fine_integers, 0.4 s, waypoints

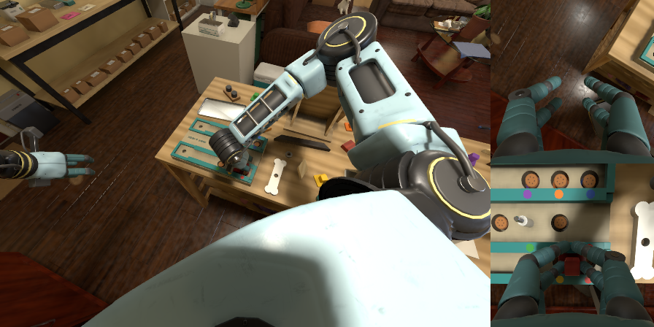R 389 -153 63, 23 -25 -94, -75 -67 -1, 0, tips 19 -10 128, 19 6 126, -19 18 131, -19 -18 131. L 542 301 165, 40 -13 -90, -31 -95 0, 32, tips 19 24 131, 19 -23 131, -19 -24 131, -19 24 131. Base. Camera 111 -30 603, 43 -23 -88, -47 -88 0
38875,-15296,6304,27115,-12157,4820,1,1857,-1014,12807,1857,607,12649,-1857,1759,13058,-1857,-1768,13078,54248,30079,16519,29608,-4781,6627,3158,1855,2436,13113,1857,-2342,13091,-1857,-2387,13087,-1857,2392,13092,0,0,0

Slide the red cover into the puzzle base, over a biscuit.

36693,-17158,6259,27041,-12092,4812,0,1857,-996,12803,1857,586,12616,-1857,560,12591,-1857,-523,12585,54262,30094,16504,29620,-4777,6624,3211,1855,2455,13117,1857,-2344,13104,-1857,-2465,13111,-1857,2465,13116,15,9,4
